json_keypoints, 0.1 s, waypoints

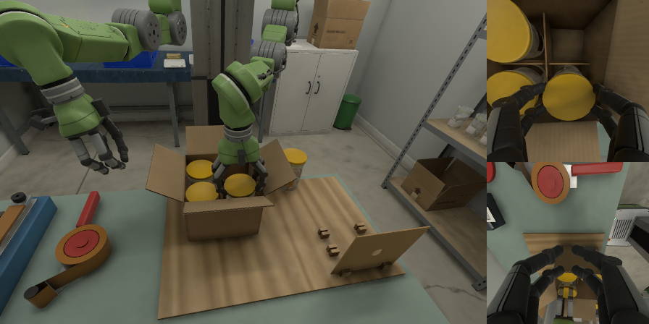R 558 -312 1027, 8 27 -96, -100 1 -8, 11, tips 19 -14 146, 18 14 147, -18 13 146, -18 -14 146. L 579 -31 950, -1 8 -100, 2 100 8, 68, tips 19 43 147, 18 -41 146, -18 -41 146, -18 43 147. Base. Camera 997 -129 1365, -76 19 -62, 18 98 7
{"right": {"points": [548.2, -344.8, 1142.2, 573.9, -312.3, 1028.5, 542.5, -311.9, 1025.9], "thumb": [18.7, -13.7, 146.3], "index": [18.4, 13.8, 146.7], "middle": [-18.4, 13.4, 146.5], "ring": [-18.4, -13.9, 146.2]}, "left": {"points": [579.5, -40.8, 1069.4, 579.2, 12.8, 953.3, 577.9, -75.2, 946.3], "thumb": [19.1, 43.5, 146.5], "index": [18.4, -40.8, 146.3], "middle": [-18.4, -40.7, 146.4], "ring": [-18.4, 43.4, 146.6]}, "base": [0.0, 0.0, 0.000]}

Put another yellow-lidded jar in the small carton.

{"right": {"points": [548.6, -344.6, 1142.4, 574.3, -312.1, 1028.7, 542.4, -311.5, 1026.1], "thumb": [18.7, -13.8, 146.3], "index": [18.4, 14.1, 146.8], "middle": [-18.4, 14.4, 146.2], "ring": [-18.4, -14.2, 146.3]}, "left": {"points": [578.4, -41.0, 1060.6, 578.3, 4.0, 943.5, 577.2, -69.0, 938.3], "thumb": [18.9, 24.5, 143.7], "index": [19.4, -10.9, 140.2], "middle": [-17.4, -10.7, 140.3], "ring": [-17.4, 10.3, 139.6]}, "base": [0.2, 0.0, 0.000]}
